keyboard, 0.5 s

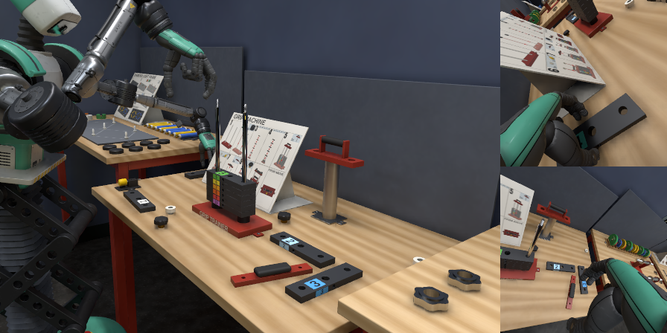R -138 83 965, -1 100 -1, 100 1 10, 64, tips 15 7 124, 23 87 126, 6 87 126, -10 40 66, -21 39 60. L -167 446 1698, -1 100 1, -59 -1 81, 56, tips 15 -11 124, 24 -82 125, 6 -83 126, -10 -40 66, -21 -39 60. Base. Camera 483, 0 25 97, 100 -2 0

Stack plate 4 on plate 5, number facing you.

L> a2 f18 s2 x12 thumb 0 -6 0 index 0 3 0 middle 1 5 0
